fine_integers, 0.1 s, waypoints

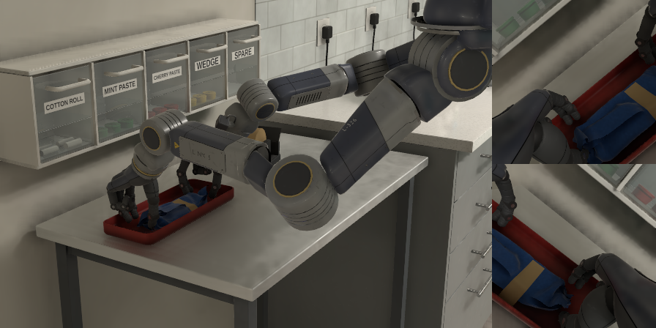R 624 63 884, 2 10 -99, 100 4 3, 43, tips 15 18 124, 23 75 125, 6 75 125, -10 41 66, -22 39 60. L 646 250 884, -1 -10 -99, -97 23 -2, 42, tips 15 -18 125, 24 -75 125, 6 -75 125, -10 -40 66, -21 -39 60. Base. Camera -167 1366 1443, 44 -84 -31, -89 -46 -1
62432,6350,88393,-21308,-22296,-1343,4266,1502,1770,12403,2341,7538,12517,624,7535,12500,-1003,4050,6616,-2154,3899,5985,64588,25044,88439,19033,-24098,1131,4212,1526,-1826,12459,2376,-7540,12546,639,-7536,12502,-976,-4002,6623,-2102,-3865,5980,0,0,0

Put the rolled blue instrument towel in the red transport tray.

61776,5445,92393,-21288,-22267,-1234,4230,1512,1753,12371,2324,7575,12483,628,7542,12496,-1004,4053,6633,-2132,3900,5987,64126,25931,92439,19033,-24060,1006,4233,1458,-1750,12421,2347,-7579,12459,642,-7548,12502,-981,-4001,6595,-2132,-3973,5848,-47,5,0
